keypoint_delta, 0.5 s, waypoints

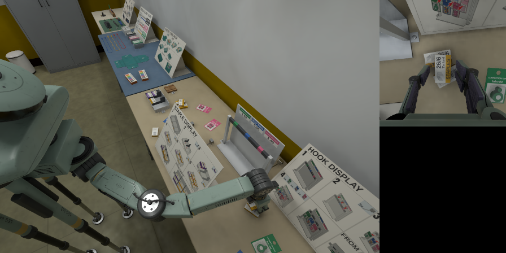R 278 807 298, 22 97 9, 37 0 -93, 58. Base. Camera 847, -1 73 68, 100 2 0

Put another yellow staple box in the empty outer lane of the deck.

R499500500517500463487500537
